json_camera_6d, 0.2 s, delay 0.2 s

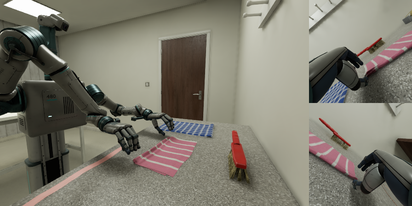R -83 170 530, 46 86 -22, 67 -50 -55, 38, tips 15 21 122, 21 74 123, 4 74 123, -13 75 120, -27 76 107. L 64 145 746, 52 81 -27, -63 58 52, 38, tips 15 -21 122, 21 -74 123, 4 -74 123, -12 -75 119, -28 -76 107. Camera 1193, 0 -99 -13
{"right": {"position": [-0.083, 0.170, 0.530], "rotation": [0.580, -0.106, 0.807, 0.670, -0.501, -0.547], "gripper": 0.038, "thumb": [0.015, 0.021, 0.122], "index": [0.021, 0.074, 0.123], "middle": [0.004, 0.074, 0.123], "ring": [-0.013, 0.075, 0.120], "little": [-0.027, 0.076, 0.107]}, "left": {"position": [0.064, 0.145, 0.746], "rotation": [-0.575, 0.104, -0.812, -0.631, 0.575, 0.521], "gripper": 0.038, "thumb": [0.015, -0.021, 0.122], "index": [0.021, -0.074, 0.123], "middle": [0.004, -0.074, 0.123], "ring": [-0.012, -0.075, 0.119], "little": [-0.028, -0.076, 0.107]}}

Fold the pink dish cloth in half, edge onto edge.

{"right": {"position": [-0.056, 0.167, 0.543], "rotation": [0.574, -0.111, 0.811, 0.779, -0.232, -0.583], "gripper": 0.039, "thumb": [0.015, 0.020, 0.122], "index": [0.022, 0.074, 0.123], "middle": [0.004, 0.074, 0.122], "ring": [-0.013, 0.075, 0.120], "little": [-0.027, 0.077, 0.108]}, "left": {"position": [0.064, 0.146, 0.746], "rotation": [-0.575, 0.104, -0.812, -0.631, 0.575, 0.521], "gripper": 0.038, "thumb": [0.015, -0.020, 0.122], "index": [0.021, -0.074, 0.123], "middle": [0.004, -0.074, 0.123], "ring": [-0.012, -0.074, 0.119], "little": [-0.028, -0.076, 0.107]}}
